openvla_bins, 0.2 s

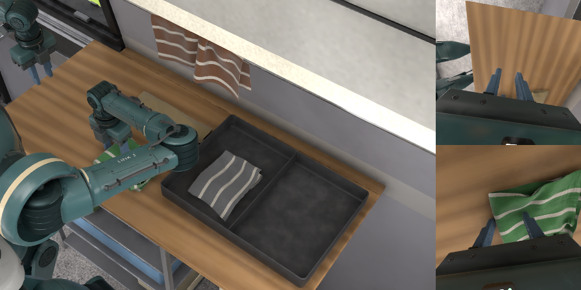R -278 15 1632, 4 66 75, 79 44 -43, 59. L -474 -187 1610, 1 63 78, 67 -58 46, 30. Base. Camera 1290, 0 -63 -78

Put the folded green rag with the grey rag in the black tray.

128 128 128 129 128 128 136 128 128 128 128 128 128 70 128 128 128
